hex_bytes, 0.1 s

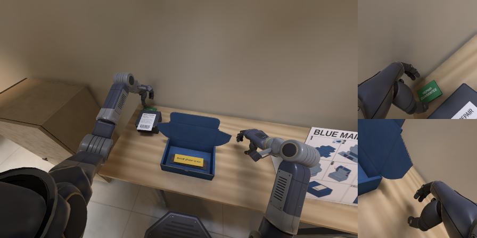R 294 542 313, -3 99 14, -23 -14 96, 45, tips 15 17 125, 23 77 125, 6 77 125, -10 40 66, -22 39 60. L -185 536 610, 0 100 0, -33 0 -94, 64, tips 15 -7 124, 24 -86 125, 6 -86 125, -10 -40 66, -21 -39 60. Base. Camera 630, 0 75 66, 100 0 0

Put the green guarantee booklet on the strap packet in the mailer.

80080080080080080088E8008008008008008008008008008008008008008008007FF7D68527F88027E75217FF80F8008007ED8008007ED7FF800800800800800800800800800
